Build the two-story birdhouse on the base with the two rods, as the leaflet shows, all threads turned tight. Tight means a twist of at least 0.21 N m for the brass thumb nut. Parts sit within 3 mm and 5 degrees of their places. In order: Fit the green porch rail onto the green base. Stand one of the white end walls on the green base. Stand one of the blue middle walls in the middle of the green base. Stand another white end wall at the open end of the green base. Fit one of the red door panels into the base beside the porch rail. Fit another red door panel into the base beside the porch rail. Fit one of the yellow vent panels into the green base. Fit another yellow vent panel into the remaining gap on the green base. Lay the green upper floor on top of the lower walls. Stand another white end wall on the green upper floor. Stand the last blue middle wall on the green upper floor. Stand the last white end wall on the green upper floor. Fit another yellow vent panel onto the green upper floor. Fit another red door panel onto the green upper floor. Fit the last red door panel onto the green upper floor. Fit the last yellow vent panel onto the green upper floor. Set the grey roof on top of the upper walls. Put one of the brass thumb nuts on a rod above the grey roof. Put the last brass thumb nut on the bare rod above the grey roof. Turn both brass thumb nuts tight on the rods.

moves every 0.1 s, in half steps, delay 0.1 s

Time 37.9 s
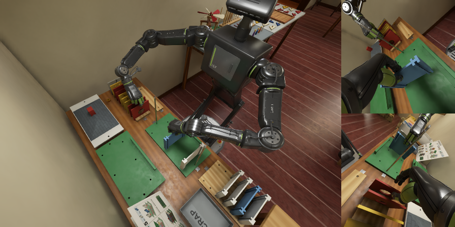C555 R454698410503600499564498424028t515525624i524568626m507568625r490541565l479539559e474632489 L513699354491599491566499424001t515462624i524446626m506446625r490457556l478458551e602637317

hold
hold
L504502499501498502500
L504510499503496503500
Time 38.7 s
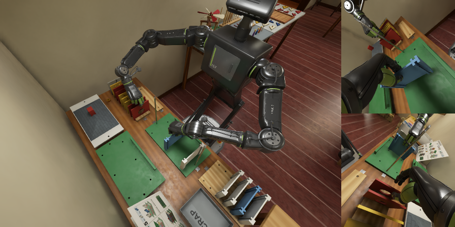C555 R454698410503600499564498424028t515525624i524568626m507568625r490541565l479539559e474632489 L513701354489599492568502426001t515462624i524446626m506446625r490457556l478458551e604639317

L502498499
hold
hold
hold
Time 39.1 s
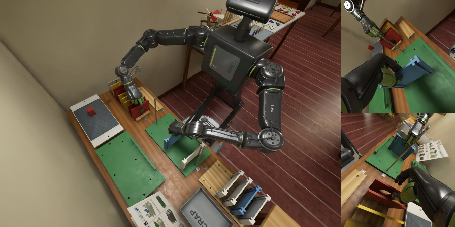C555 R454698410503600499564498424028t515525624i524568626m507568625r490541565l479539559e474632489 L513702354488599493568502427001t515462624i524446626m506446625r490457556l478458551e604640317

hold
L502498501
L501502504502500501500
L501504504
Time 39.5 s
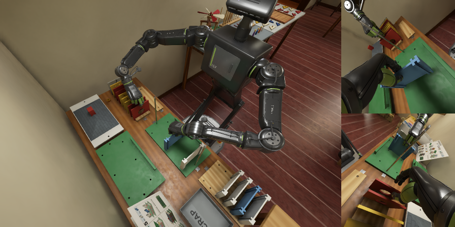C555 R454698410503600499564498424028t515525624i524568626m507568625r490541565l479539559e474632489 L513702354488599493568503427001t515462624i524446626m506446625r490457556l478458551e604640317

L502502501
L502504499e494494500
L502508499e496500501
L502508499e499506502
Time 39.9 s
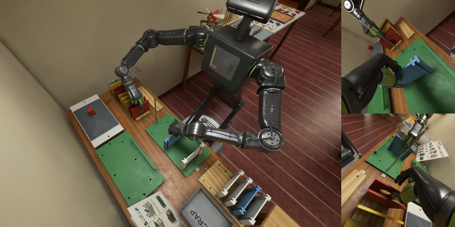C555 R454698410503600499564498424028t515525624i524568626m507568625r490541565l479539559e474632489 L513703354488599494568503427001t515462624i524446626m506446625r490457556l478458551e604640317

L502506501
L502502501
L502500501
hold
